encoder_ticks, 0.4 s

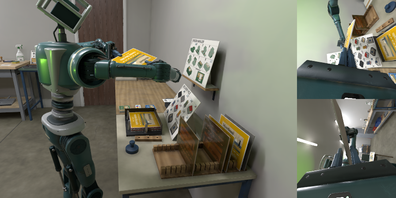R joints 89 46 -105 72 21 86 -31, 488 -139 452, -29 92 26, 16 32 -93, 24. L joints 93 57 -80 122 -48 32 -136, 400 23 491, 12 -95 -30, 16 31 -94, 2. Torso joints 510. Base. Camera -369 -975 651, 68 64 -34, 69 -72 4
3057,2571,856,2869,2283,3030,1690,24,3108,2701,1136,3431,1496,2416,499,2,510,0,0,2048

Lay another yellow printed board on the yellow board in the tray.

3041,2572,860,2805,2275,3092,1701,24,3115,2696,1125,3433,1485,2408,515,0,511,0,0,2048
